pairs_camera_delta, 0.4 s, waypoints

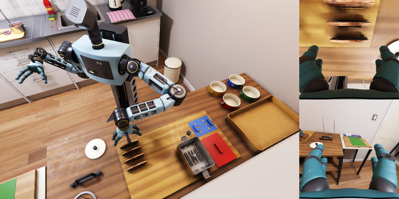R -712 -120 879, 16 85 -50, -96 3 -26, 112, tips 19 -66 131, 19 66 131, -19 66 131, -19 -66 131. L -131 218 844, 1 62 79, -92 32 -24, 112, tips 19 76 126, 19 -76 125, -19 -76 125, -19 76 125. Base. Camera 1706, -1 -62 -79

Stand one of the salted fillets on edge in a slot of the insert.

R: position x=+0 y=+0 z=+0 | L: position x=+1 y=+7 z=+5 rotation rx=-0.1 ry=-0.1 rz=+0.0 thumb thumb_x=+0 thumb_y=-3 thumb_z=+2 index index_x=+0 index_y=+3 index_z=+2 middle middle_x=+0 middle_y=+3 middle_z=+2 ring ring_x=+0 ring_y=-4 ring_z=+2 | base forward=+0 left=+0 turn_left=+0.0
